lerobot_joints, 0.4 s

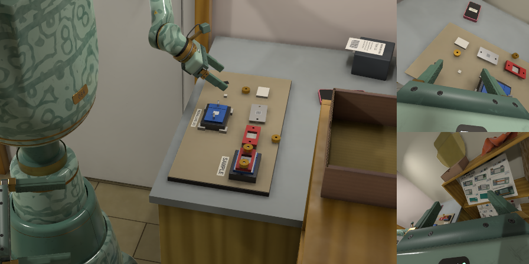R joints -24 48 40 106 -71 62 -61, 407 -446 384, 80 60 -10, 52 -76 -37, 110. L joints -2 75 -56 117 -3 -72 -41, 314 447 89, 67 35 -66, 47 -88 1, 90. Torso joints 453. Base. Camera 860 -967 1071, -31 72 -62, 92 40 1
{"right_j1.pos": -23.5, "right_j2.pos": 47.6, "right_j3.pos": 40.2, "right_j4.pos": 106.2, "right_j5.pos": -70.8, "right_j6.pos": 62.0, "right_j7.pos": -61.5, "right_grip.pos": 100, "left_j1.pos": -2.5, "left_j2.pos": 74.6, "left_j3.pos": -56.5, "left_j4.pos": 117.3, "left_j5.pos": -2.9, "left_j6.pos": -71.9, "left_j7.pos": -40.8, "left_grip.pos": 82, "t1.pos": 453.2, "forward.pos": 0.0, "left.pos": 0.0, "turn_left.pos": 0.0}

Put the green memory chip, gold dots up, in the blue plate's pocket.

{"right_j1.pos": -23.5, "right_j2.pos": 47.6, "right_j3.pos": 40.2, "right_j4.pos": 106.2, "right_j5.pos": -70.8, "right_j6.pos": 62.0, "right_j7.pos": -61.5, "right_grip.pos": 100, "left_j1.pos": -4.7, "left_j2.pos": 74.6, "left_j3.pos": -55.2, "left_j4.pos": 107.8, "left_j5.pos": -0.8, "left_j6.pos": -69.4, "left_j7.pos": -33.0, "left_grip.pos": 45, "t1.pos": 453.1, "forward.pos": -0.1, "left.pos": 0.0, "turn_left.pos": 0.0}
